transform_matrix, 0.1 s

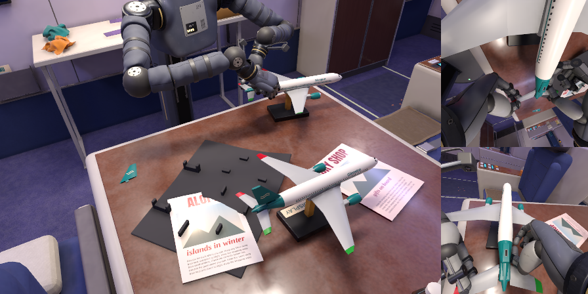R 511 -11 839, -22 26 -94, 77 63 0, 0, tips 17 38 106, 19 56 108, 6 43 74, -10 40 66, -21 39 60. L 409 -25 854, 14 -99 -9, -2 -9 100, 0, tips 15 -40 123, 24 -52 126, 8 -52 125, -10 -43 56, -22 -41 51. Base. Camera 1184 -828 1444, -59 51 -62, 69 72 -7
right matrix: -0.595 0.774 -0.218 0.511 0.728 0.633 0.262 -0.011 0.341 -0.003 -0.940 0.839; gripper: 0.000; thumb: 0.017 0.038 0.106; index: 0.019 0.056 0.108; middle: 0.006 0.043 0.074; ring: -0.010 0.040 0.066; little: -0.021 0.039 0.060
left matrix: 0.990 -0.020 0.136 0.409 0.134 -0.095 -0.986 -0.025 0.033 0.995 -0.091 0.854; gripper: 0.000; thumb: 0.015 -0.040 0.123; index: 0.024 -0.052 0.126; middle: 0.008 -0.052 0.125; ring: -0.010 -0.043 0.056; little: -0.022 -0.041 0.051
base: 0.000 0.000 0.000

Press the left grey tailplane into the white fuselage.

right matrix: -0.594 0.774 -0.219 0.506 0.728 0.633 0.263 -0.011 0.342 -0.004 -0.940 0.839; middle: 0.006 0.043 0.075
left matrix: 0.991 -0.029 0.128 0.415 0.125 -0.092 -0.988 -0.026 0.041 0.995 -0.088 0.855; thumb: 0.019 -0.073 0.106; index: 0.019 -0.035 0.118; middle: 0.004 -0.036 0.116; little: -0.021 -0.041 0.052
